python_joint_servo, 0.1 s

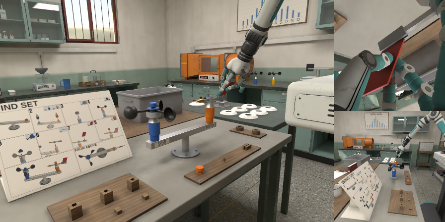R joints 30 28 109 46 25 -72, 626 -235 246, 50 7 -86, 87 2 50, 0, tips 0 -5 145, 89 -29 145, 5 7 146, -5 7 146, -89 -29 145. Torso joints 796. Base. Camera -9 616 380, 77 -60 -22, -62 -79 -3
arm.servo_j([0.522, 0.497, 1.896, 0.809, 0.443, -1.250])
arm.gripper.move(0.000)
arm.move_thumb(0.000, -0.005, 0.145)
arm.move_index(0.089, -0.029, 0.145)
arm.move_middle(0.005, 0.007, 0.146)
arm.move_ring(-0.005, 0.007, 0.146)
arm.move_little(-0.089, -0.029, 0.145)
torso.move(0.796)
base.move(0.000, 0.000, 0.000)

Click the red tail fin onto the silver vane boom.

arm.servo_j([0.526, 0.511, 1.890, 0.836, 0.453, -1.282])
arm.gripper.move(0.040)
arm.move_thumb(-0.001, 0.030, 0.112)
arm.move_index(0.088, -0.029, 0.145)
arm.move_middle(-0.015, -0.023, 0.113)
arm.move_ring(0.017, -0.022, 0.113)
arm.move_little(-0.089, -0.029, 0.146)
